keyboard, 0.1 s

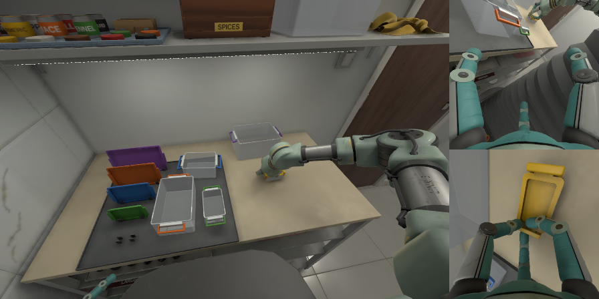R 193 595 512, -2 88 48, -12 47 -87, 12, tips 0 -12 144, 13 5 143, -15 9 145. L -242 527 37, 69 32 64, 44 -90 -2, 142, tips 0 82 147, 71 -41 147, -71 -41 147. Base. Camera 639, 0 67 74, 100 0 0

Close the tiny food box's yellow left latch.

R> thumb 0 -2 1 index 3 -1 1 middle -6 4 3
